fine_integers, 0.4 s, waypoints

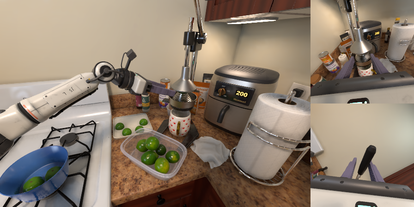R 581 -68 1516, 89 44 12, 16 -55 82, 45. L 661 -54 1171, 41 -82 -39, -89 -45 0, 64. Base. Head 0 29. Camera 160 -1 1378, 88 0 -48, 0 -100 0
58074,-6770,151631,14072,12223,20402,4484,66065,-5418,117137,18923,-11656,12528,6438,0,0,0,-49,4982

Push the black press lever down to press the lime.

54815,-4286,144521,11709,14561,18275,4406,66126,-5345,117108,18935,-11644,12540,6438,-12,-11,-4,-55,4982
